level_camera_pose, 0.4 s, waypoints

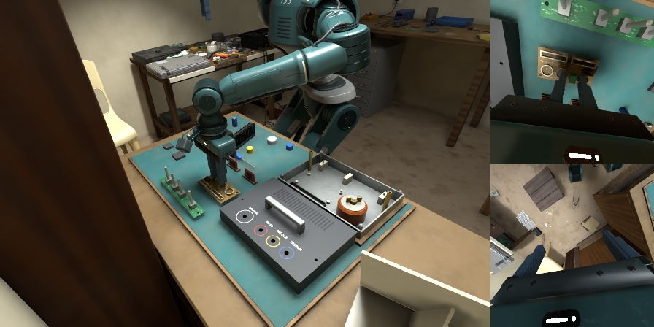R -167 170 1270, 0 100 0, 24 0 -97, 110. L -94 434 559, -1 100 0, -62 -1 78, 24. Base. Camera 477, -4 58 81, 100 6 0
R458543568500600500524500403110 L476608390499600500438499578024 B500500500

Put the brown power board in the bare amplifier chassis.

L476609390499600500438499579000
